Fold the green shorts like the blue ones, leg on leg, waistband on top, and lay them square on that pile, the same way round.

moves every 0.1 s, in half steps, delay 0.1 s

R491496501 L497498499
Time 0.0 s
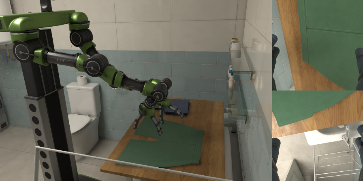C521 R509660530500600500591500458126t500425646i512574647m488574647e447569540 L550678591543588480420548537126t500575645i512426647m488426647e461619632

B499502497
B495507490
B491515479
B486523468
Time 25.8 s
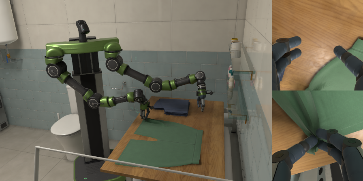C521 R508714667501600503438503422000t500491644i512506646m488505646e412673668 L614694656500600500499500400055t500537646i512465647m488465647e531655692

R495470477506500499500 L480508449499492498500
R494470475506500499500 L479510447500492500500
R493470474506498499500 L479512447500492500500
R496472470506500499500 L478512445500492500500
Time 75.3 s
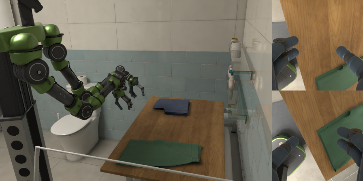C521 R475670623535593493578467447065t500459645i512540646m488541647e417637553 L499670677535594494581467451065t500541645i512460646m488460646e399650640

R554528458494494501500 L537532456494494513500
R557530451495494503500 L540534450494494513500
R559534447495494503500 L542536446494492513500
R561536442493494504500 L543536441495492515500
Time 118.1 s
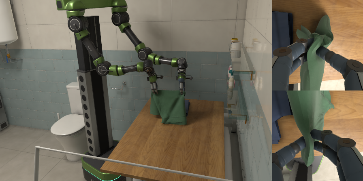C521 R532667685516597484473489404003t500476643i512497645m488497645e432615692 L581668674499597477474478406000t500505641i512493647m488489644e514604751

R511502552502500496500 L512502554492500498500
R510502555 L512500554492500498500
R511500552502500496500 L511500557493500500500
R511500552 L510500555493500500500
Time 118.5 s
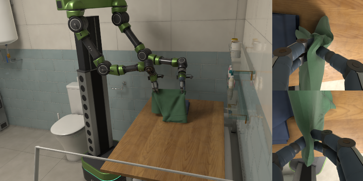C521 R534668693518597485473490404003t500476643i512497645m488497645e433615695 L583668683500596473474474407000t500505641i512493647m488489644e513607756

R510498550503500498500 L511500552493500500500
R510498550 L510500550493500500500
R509500549503500498500 L509500549493500500500
R508500547 L509500549492500498500
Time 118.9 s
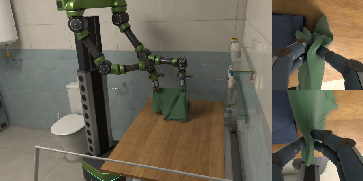C521 R536668701519597486473492404003t500476643i512497645m488497645e435614697 L585668691499595469474470408000t500505641i512493647m488489644e512609761

R507502545 L509502546492500498500
R507502542 L508502544490500499500
R506504541 L506504541
R507506538 L507506538493500500500
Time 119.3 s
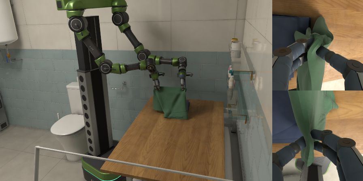C521 R538669709519597487473492404003t500476643i512497645m488497645e436613699 L587669699500593464474466410000t500505641i512493647m488489644e512610765

R506508536 L506508536492500498500
R506508534 L506508534492500498500
R504510530503500501500 L505510532492500498500
R503508528 L504508530493500500500
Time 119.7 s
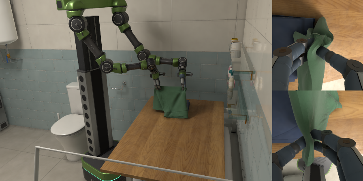C521 R540671714519597487473492404003t500476643i512497645m488497645e438612701 L589671704500592461474462411000t500505641i512493647m488489644e512610767

R502508527 L503508528493500500500
R503508524500500500500 L503508524
R502508522 L504508521495500499500
R503506520 L503506520
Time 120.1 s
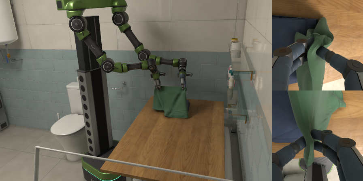C521 R540672718518598488473493404003t500476643i512497645m488497645e439612702 L590672708500591458474459412000t500505641i512493647m488489644e513610769

hold
hold
hold
R496498500
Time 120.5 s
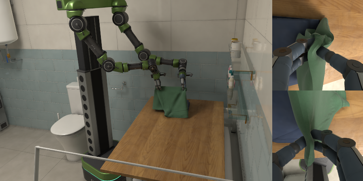C521 R541673720518597487473493404003t500476643i512497645m488497645e440611703 L590673710501590457474458413000t500505641i512493647m488489644e513610770

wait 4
R497500499 L496498498
R496500498
hold
hold
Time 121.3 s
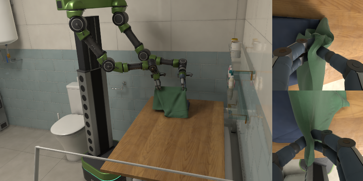C521 R541673719518597487473493404003t500476643i512497645m488497645e440611703 L590673710501590457474458413000t500505641i512493647m488489644e513610770

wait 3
R497496502
Re502508499 L498496501e500510500
Re502516499 Le498518501
Re502524499 Le497526502
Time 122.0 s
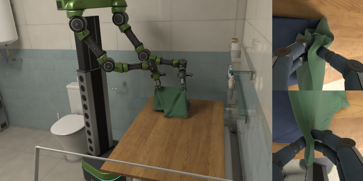C521 R541673720518597487473493404003t500476643i512497645m488497645e440612703 L590673710501590457474458413000t500505641i512493647m488489644e513611770

Re502528499 L497496499e496532500
R497496499e502534499 Le496538500
Re502538499 L497496499e496542500
Re503542498 Le496548500
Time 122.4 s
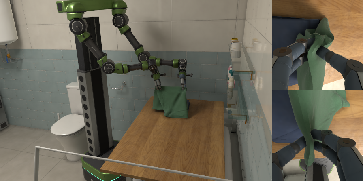C521 R541673720518597487473493404003t500476643i512497645m488497645e440617703 L590673710501590457474458413000t500505641i512493647m488489644e511617770

Re504546500 Le497550502
Re506548499 Le498554501
Re507550500 Le498554501
Re509550499 Le500554500
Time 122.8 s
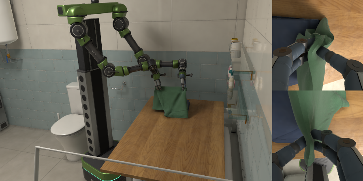C521 R541673719518597487473493404003t500476643i512497645m488497645e440625703 L590673710501590457474458413000t500505641i512493647m488489644e511625771

R496496500e509550499 Le502554499
Re512550500 L497496499498500501500e504554500
Re512550500 Le504554500
Re514548501 Le506552499
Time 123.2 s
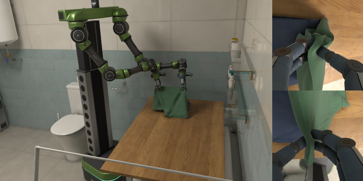C521 R541673719518597488473493404003t500476643i512497645m488497645e441633703 L590673710500590456474458413000t500505641i512493647m488489644e511634771

Re514546501 Le506552499
Re516546500 Le508552498
Re516546500 Le508552498
Re517546501 Le510552496
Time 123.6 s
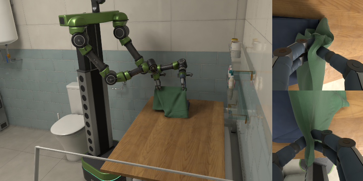C521 R541673719518597487473493404003t500476643i512497645m488497645e443641703 L590673710500590456474458413000t500505641i512493647m488489644e512643770

Re519546500 Le510550496
Re517542501 L497500499e511546498
R498498501e516534500 Le510540496
Re513528499 Le508532498
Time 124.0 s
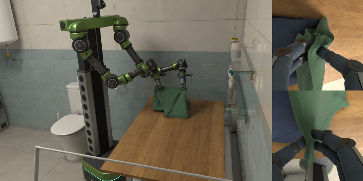C521 R541673719518597487473493404003t500476643i512497645m488497645e445648703 L590673710500590456474458413000t500505641i512493647m488489644e513650770

R496500500
Re509516499 Le506518499
hold
hold
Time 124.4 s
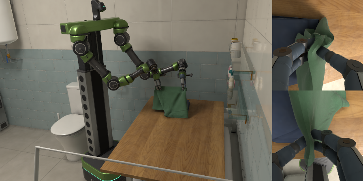C521 R541673719518597487473493404003t500476643i512497645m488497645e446651703 L590673710500590456474458413000t500505641i512493647m488489644e514654770

hold
hold
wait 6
R500500507500500500500 L500500507499500498500
R499500514 L501502513497500499500
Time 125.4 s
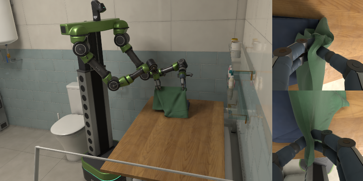C521 R541673720518598487473493404003t500476643i512497645m488497645e447651703 L590673710500590456474458413000t500505641i512493647m488489644e514654770

R502502522501500502500 L502504522495500499500
R502504527 L504504526495500499500
R503506531499500503500 L504506530493500500500
R504508533 L505508532493500500500
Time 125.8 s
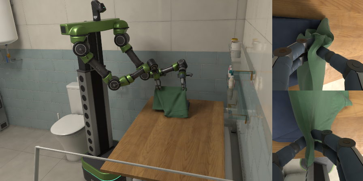C521 R542674724517598487473492404003t500476643i512497645m488497645e448650705 L591674714500588453474455415000t500505641i512493647m488489644e514654772

R504510533 L505512532492500498500
R505512535498500501500 L505514532492500498500
R505514535 L505518532492500498500
R506518534498500501500 L505520532492500498500
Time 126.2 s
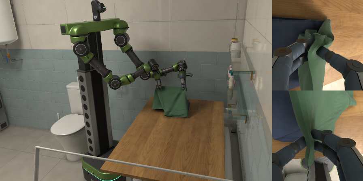C521 R543676729516598486473491404003t500476643i512497645m488497645e449649708 L593677718501586450473452417000t500505641i512493647m488489644e513655774

R505522532498500501500 L505522532492500498500
R504524530498500501500 L506524529493500500500
R503524528498502501500 L505524527493500500500
R501524525498502501500 L504526526493500500500
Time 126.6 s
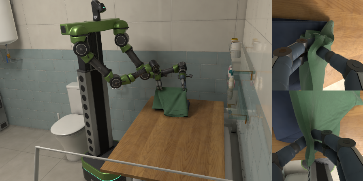C521 R545681734514598485473489404003t500476643i512497645m488497645e450648710 L594681724501584446473448419000t500505641i512493647m488489644e513655777

R502526522 L503526524492500498500
R501524521498500501500 L503526520
R502522518 L502522518495500499500
R501518513 L501520513
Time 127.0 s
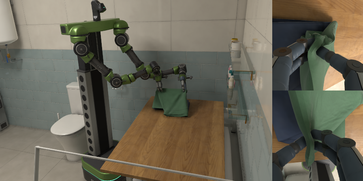C521 R546685737514598484473488405003t500476643i512497645m488497645e450647711 L595685727501582443473445421000t500505641i512493647m488489644e513655779

R501512509500500500500 L501512509497500499500
R499506505
R497502502 L498500501
hold
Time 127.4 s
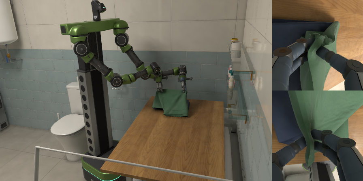C521 R546686738513598484472488405003t500476643i512497645m488497645e451647712 L595687728501582442473445421000t500505641i512493647m488489644e513655779

hold
R497500502500500500500 L498500501
R499504505 L499504505499500498500
R499508510 L501508509
R498512513498500501500 L500512512497500499500
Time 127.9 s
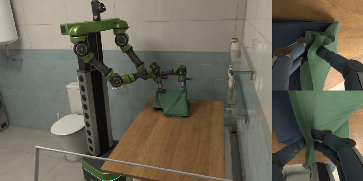C521 R546687739513598484472488405003t500476643i512497645m488497645e451647712 L595688728501581442473444422000t500505641i512493647m488489644e513655780

R500514516 L501516513497500499500
R502518518497500499500 L502518515495500499500
R503520520497502499500 L504520518
R502522522 L504522521495500499500
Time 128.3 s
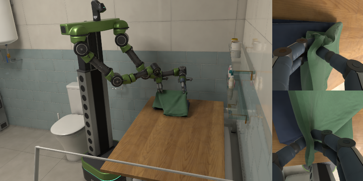C521 R547690741513598482473486405003t500476643i512497645m488497645e452646714 L596690730501580440472443423000t500505641i512493647m488490644e514655781

R503522524497502499500 L505524523
R502524527 L503526524495500499500
R503526528497500499500 L504528526495500499500
R503528528496500500500 L505528527495500499500
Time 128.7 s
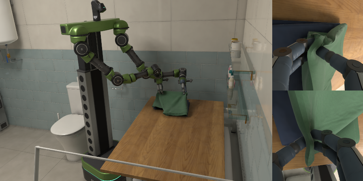C521 R548694745512597481472485405003t500476643i512497645m488497645e453645716 L597694734501579438472441424000t500505641i512493647m488490644e515654782

R505528527 L505528527495500499500
R503528528496500500500 L505530527495500499500
R503528528 L505528527495500499500
R503528528496502500500 L505528527495500499500
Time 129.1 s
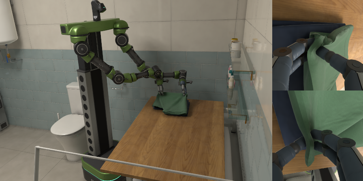C521 R549699749512597478472482406003t500476643i512497645m488497645e455642719 L598700739501576436472438426000t500505641i512493647m488490644e517653784

R505526527 L506526525
R505524527496502500500 L505526523496500498500
R504522526 L505522523496500498500
R502520522 L504520521
